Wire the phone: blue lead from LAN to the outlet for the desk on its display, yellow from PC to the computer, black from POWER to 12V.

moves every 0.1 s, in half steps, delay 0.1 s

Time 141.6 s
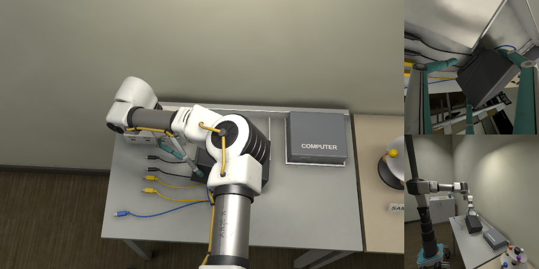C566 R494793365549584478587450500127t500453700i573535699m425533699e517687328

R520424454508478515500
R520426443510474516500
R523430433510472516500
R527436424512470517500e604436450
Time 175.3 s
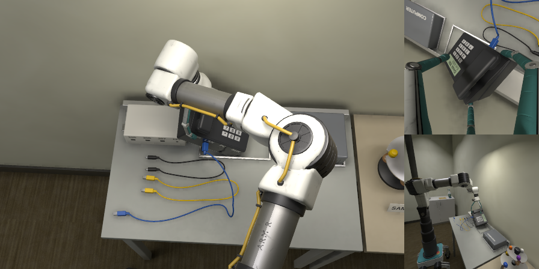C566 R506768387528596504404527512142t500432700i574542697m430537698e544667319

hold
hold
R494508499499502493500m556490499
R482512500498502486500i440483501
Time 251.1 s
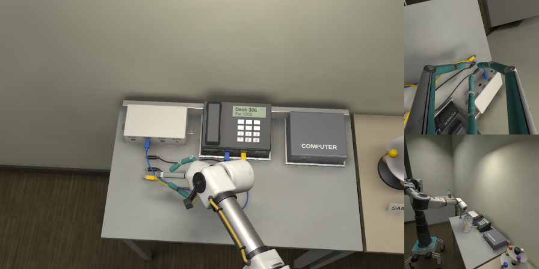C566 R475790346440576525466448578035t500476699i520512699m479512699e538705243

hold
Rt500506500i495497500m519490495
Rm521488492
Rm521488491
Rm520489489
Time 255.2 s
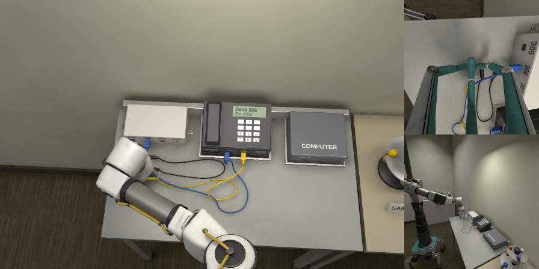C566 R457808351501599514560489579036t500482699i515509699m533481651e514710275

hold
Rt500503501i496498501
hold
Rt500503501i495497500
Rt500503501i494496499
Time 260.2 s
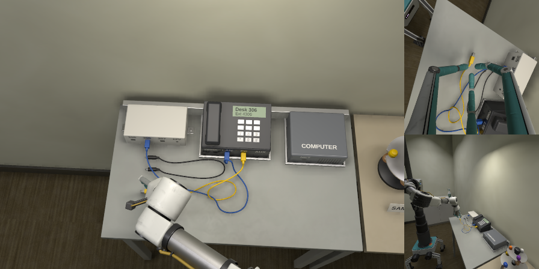C566 R466793336474591531518473595020t500484699i514508700m486508700e538702245

R527496491522458510500
R526498492519456511500
R523498493519456511500
R522500495521456512500
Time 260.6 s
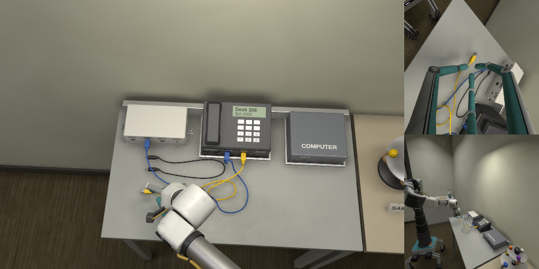C566 R469793334460586533497463593020t500484699i514508700m486508700e541700236

R522502495522458510500
R520502496520460509500
R519500498518462509500
R510500498513472506500
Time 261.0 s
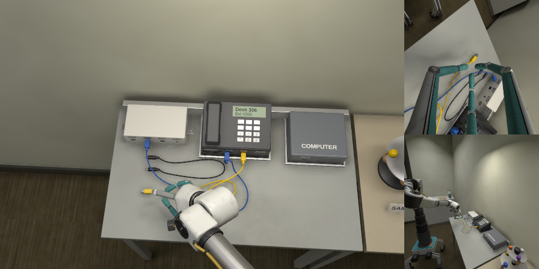C566 R473793334447579532479452585020t500484699i514508700m486508700e543699233

hold
hold
hold
R496496498500500500500
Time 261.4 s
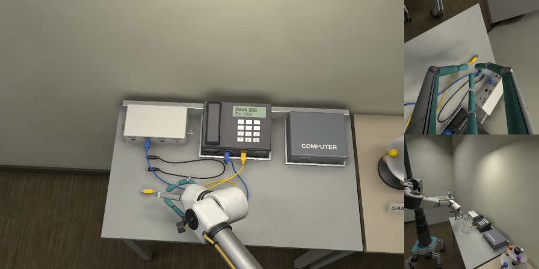C566 R473793334443576530472448581020t500484699i514508700m486508700e543700232

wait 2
R483508503503496493500e496498513
R465520508507494486500e492500525
R447532513511490481500
R440538514513490477500
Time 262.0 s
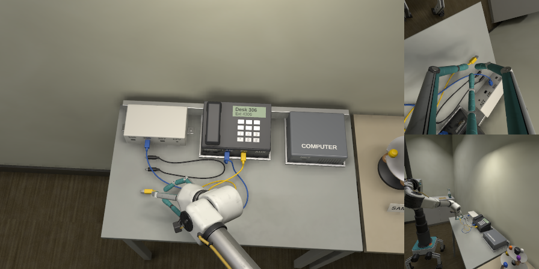C566 R471795335445578530468447579020t500484699i514508700m486508700e542700234

R441540512514490480500
R447538508510492483500
R460534505507494490500
R471526501505496494500
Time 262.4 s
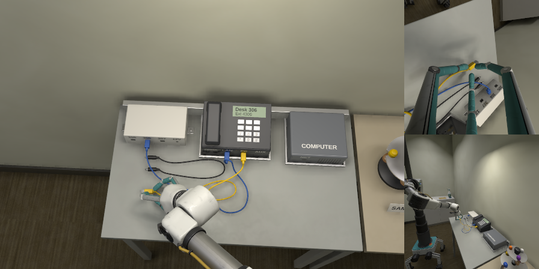C566 R463802337452582533458446573020t500484699i514508700m486508700e539703240

R483520499
R489512499
R495506502
R497502505
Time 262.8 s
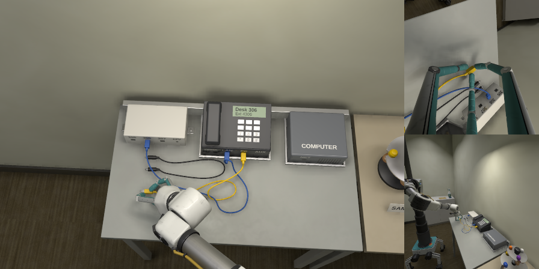C566 R460805337453582533456446572020t500484699i514508700m487509699e538706242

R498502508
R497502510498500499500m498499500
R498504508491502500500m497498501
R498504508482502500500
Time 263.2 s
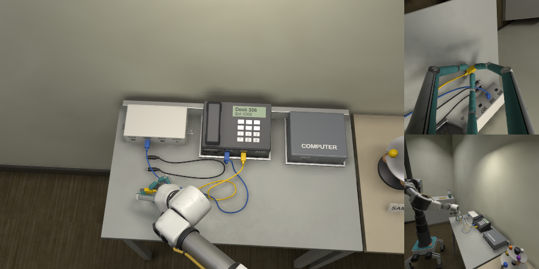C566 R460806339453582533456446572020t500484699i514508700m487510699e537707244

R498504508473500500500e479478552
R499502511464500501500m499495500
R499502511459498502500
R498500513458498509500
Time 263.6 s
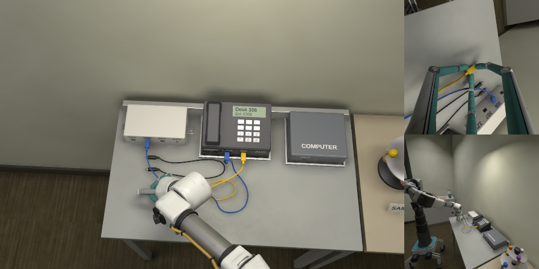C566 R460807340453586521457457580020t500485699i514508700m484508700e534704251

R500500509463498518500t500498501m501500499
R502502505469498527500m502500499
R504504502481498535500t500497501
R504504500491498538500m501500500
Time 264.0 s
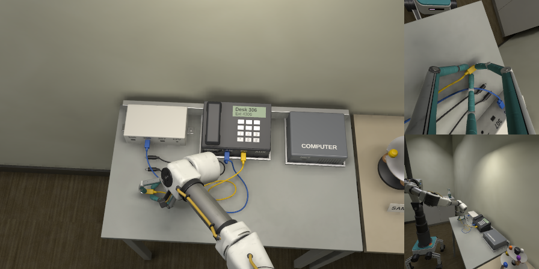C566 R461807340444583503460470587020t500484699i514508700m485508699e528705260

R503504499497500530500
hold
R498500499501500507500
hold
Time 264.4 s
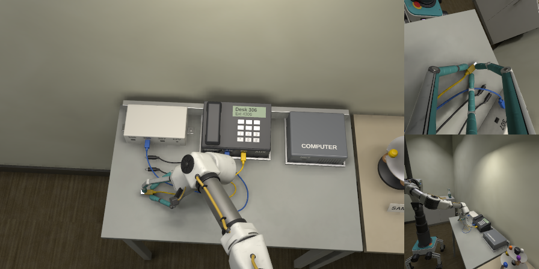C566 R461807340432573500465467587020t500483699i514508700m486508699e527712259

R496500498
hold
Rt500498501i493497500
hold
hold
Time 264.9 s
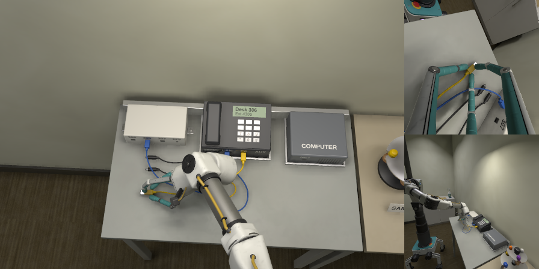C566 R461807340431573500465466587018t500483700i511506700m486508699e526712259

hold
hold
hold
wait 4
Rt500503500m513493496
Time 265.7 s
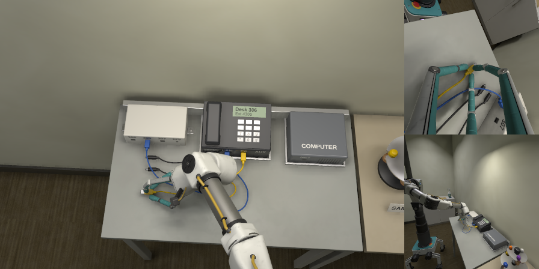C566 R461807340431573500465466587015t500483700i508505700m486508699e526712259

Rt500511498
Rm513493495
Ri498499499m513491494
Rt500507498i496497498m512489494
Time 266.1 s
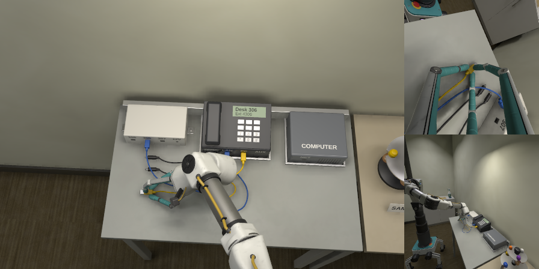C566 R460807340431573500465466587012t500487700i510506700m491508699e526713259

Ri493495498
Ri491495498m510489495
Ri490495498
Ri489495497
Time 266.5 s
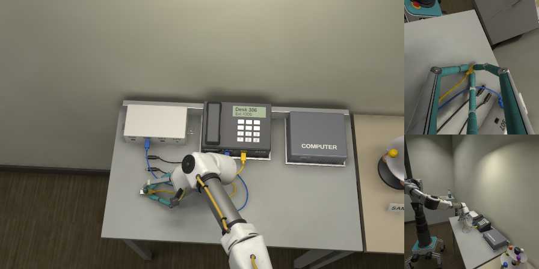C566 R460807340431573500465466587011t500487700i509504700m491508698e526713259

hold
hold
hold
hold
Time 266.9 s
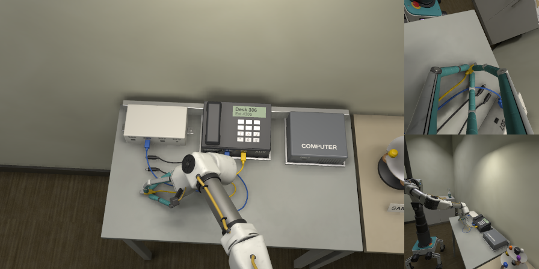C566 R460807340431573500465466587010t500487700i507505700m490507699e526713259

hold
Rt500512497i501500499m512492495
Rt500513497m513491495
hold
Rt500510497i499497498m510487494
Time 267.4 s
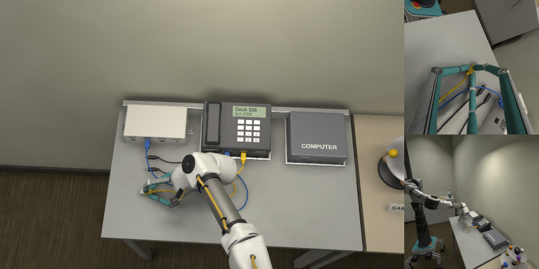C566 R460807340431573500465466587011t500489700i509506700m491510699e526713259

Rt500509497i496496498m509485494
Ri494494499
Ri492495499m508486495
hold
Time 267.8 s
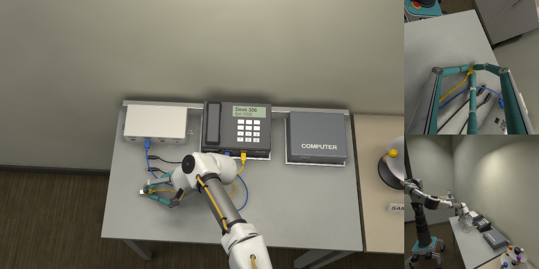C566 R460807340431573500465466587010t500489700i509504699m491510699e526713259

Ri497500500
Ri497501500
Ri496501499m510487494
Ri495500499
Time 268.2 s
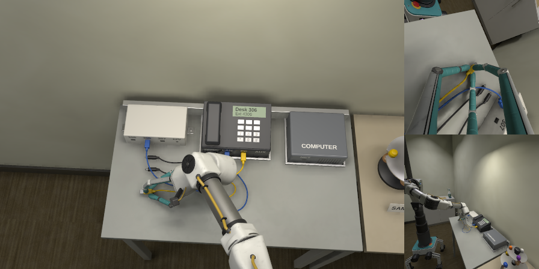C566 R460807340431573500465466587010t500489700i508505700m490509699e526713259

Ri494499498m511487494
Rt500509497i494498498
R498496499
R498490499
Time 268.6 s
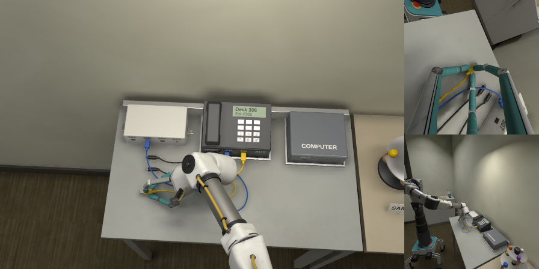C566 R460807340431573500465466587010t500489700i508505700m490509699e526713259

R498478499501504498500
R497464496500508500500e518478486
R498450495502516501500i502499500e528470474
R503442493501522503500i503498500e537464456
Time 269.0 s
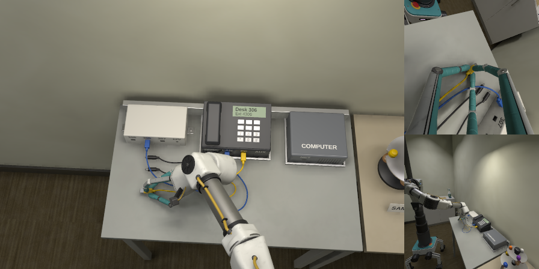C566 R461805340432573502466466588009t500488700i506505699m490509699e528711258

R506448492501522503500i503498500
R503466493i502498501m510487495
R501482498500508500500i499499501
Ri497500500m509487495
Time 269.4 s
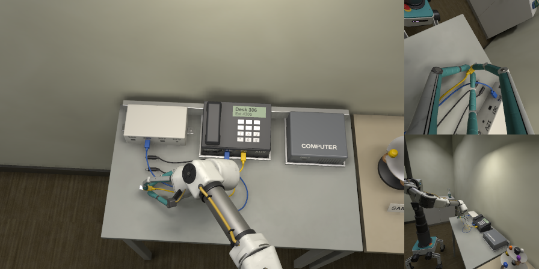C566 R462797340431572510476465591011t500488700i510503700m491509698e533706252

hold
R497498496
R500496496500502500500
R519486493499514502500
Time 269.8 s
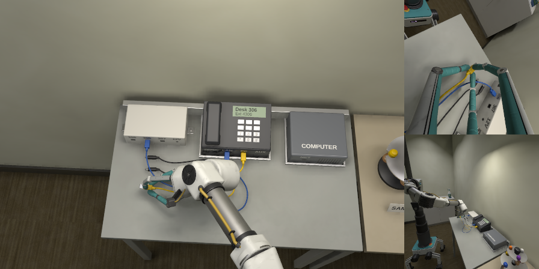C566 R462796340432572511478465591010t500488700i509503700m491509698e533705252

R542474491496528503500
R565462489496540503500
R576458485496546503500
R582460486496550505500e539462419
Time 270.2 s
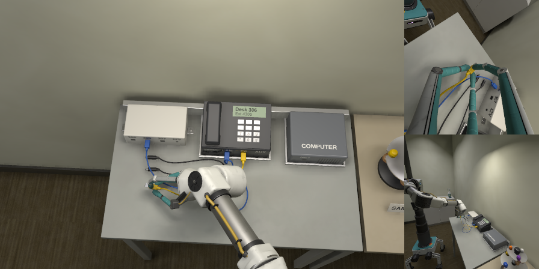C566 R467793340433572518490467594010t500488700i509503700m491509698e537703245

R587462486496550505500e534464421
R590464488496550505500
R595466488494550504500
R599470488494550504500
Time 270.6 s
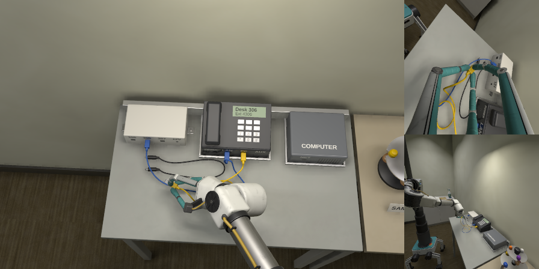C566 R482787339439571535517469594010t500488700i509503700m491509698e543697232

R604474490496550503500
R611478491496550503500
R617482492496550503500
R624486491496550503500e507484444
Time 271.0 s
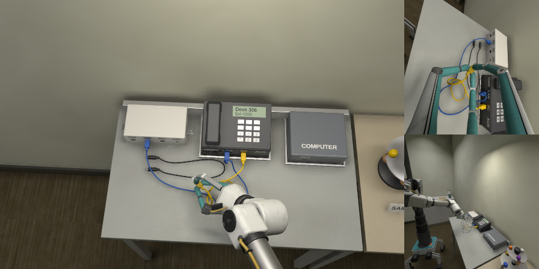C566 R501783338449571549543472586010t500488700i509503700m491509698e546693219

R630490493496550503500e505488453
R632496492496550503500e503490461
R634500493496550503500e502494472
R636506494496548503500
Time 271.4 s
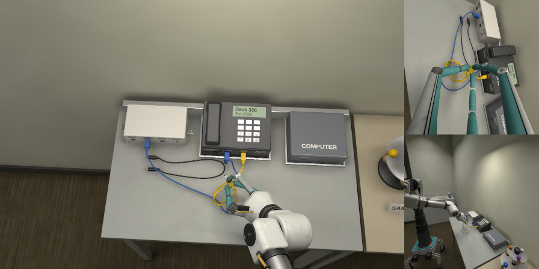C566 R523782338463571560566475571010t500488700i509504700m491509698e547691211

R635512496496546503500
R634520498496544503500
R631528500497542501500
R625536507497538501500
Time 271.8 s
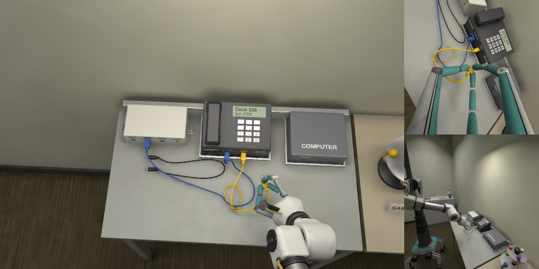C566 R547784338478572566583479551010t500488700i509504700m491509698e547691208

R617546516497532501500
R598552527498526499500e491526569
R579554534498520499500
R554546535
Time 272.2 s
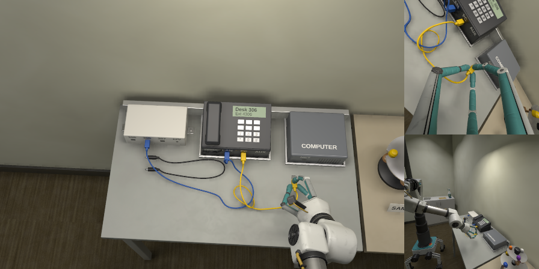C566 R568792341490573568592480535010t500488700i509504700m491509698e547694215

R534538532
R516524521501504498500
hold
hold
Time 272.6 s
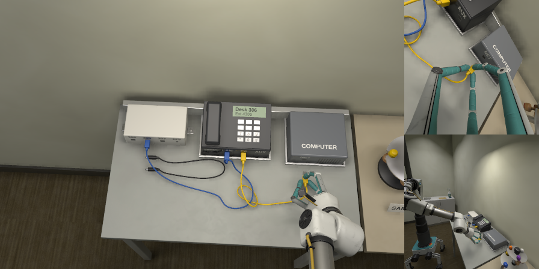C566 R576799346494573568593480530010t500488700i509504700m491509698e545699225

hold
hold
hold
R494494499
R492494498
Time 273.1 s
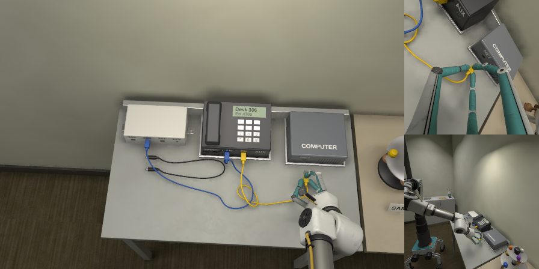C566 R577800347494573568594480529010t500488700i509504700m491509698e544700226

hold
R494494499
hold
hold
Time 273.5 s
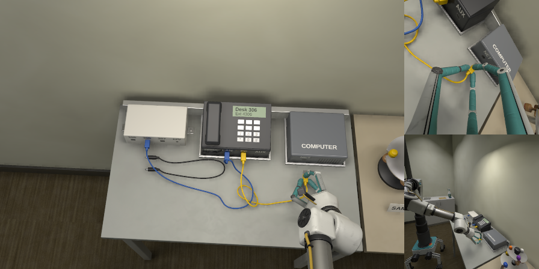C566 R576800347494573568594480529010t500488700i509504700m491509698e544699226

hold
R495496506507498499500
R494498517514496498500
R495498524517494497500
R497498525513496495500
